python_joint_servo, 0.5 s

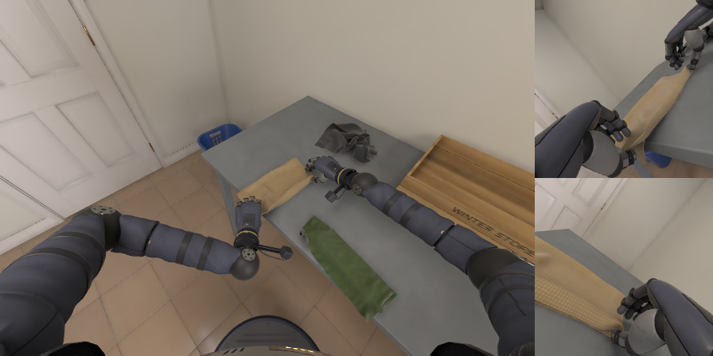R joints 37 41 -56 82 57 -14 -4, 646 -167 25, 39 26 -88, 74 49 47, 22, tips 15 28 124, 21 65 125, 4 65 125, -13 66 121, -27 67 109. L joints 55 24 -111 109 -25 -91 110, 486 37 21, 57 -1 -82, -82 1 -57, 20, tips 15 -30 125, 21 -64 125, 4 -64 125, -12 -64 121, -28 -66 110. Torso joints 718. Base. Head 0 50. Camera 128 0 625, 64 0 -77, 0 -100 0
right.servo_j([0.653, 0.716, -0.986, 1.425, 0.999, -0.251, -0.067])
right.gripper.move(0.022)
right.move_thumb(0.015, 0.028, 0.124)
right.move_index(0.021, 0.065, 0.125)
right.move_middle(0.004, 0.065, 0.125)
right.move_ring(-0.013, 0.066, 0.121)
right.move_little(-0.027, 0.067, 0.109)
left.servo_j([0.956, 0.420, -1.942, 1.896, -0.431, -1.596, 1.924])
left.gripper.move(0.020)
left.move_thumb(0.015, -0.030, 0.125)
left.move_index(0.021, -0.064, 0.125)
left.move_middle(0.004, -0.064, 0.125)
left.move_ring(-0.012, -0.064, 0.121)
left.move_little(-0.028, -0.066, 0.110)
torso.move(0.718)
base.move(0.000, 0.000, 0.000)
head.move(0.001, 0.873)

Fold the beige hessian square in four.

right.servo_j([0.558, 0.778, -0.835, 1.664, 0.770, -0.504, 0.159])
right.gripper.move(0.036)
right.move_thumb(0.015, 0.022, 0.124)
right.move_index(0.021, 0.072, 0.125)
right.move_middle(0.004, 0.072, 0.125)
right.move_ring(-0.013, 0.073, 0.121)
right.move_little(-0.027, 0.074, 0.109)
left.servo_j([1.040, 0.581, -1.981, 2.094, -0.377, -1.492, 1.867])
left.gripper.move(0.036)
left.move_thumb(0.015, -0.021, 0.124)
left.move_index(0.021, -0.073, 0.125)
left.move_middle(0.004, -0.073, 0.125)
left.move_ring(-0.012, -0.074, 0.121)
left.move_little(-0.028, -0.076, 0.110)
torso.move(0.719)
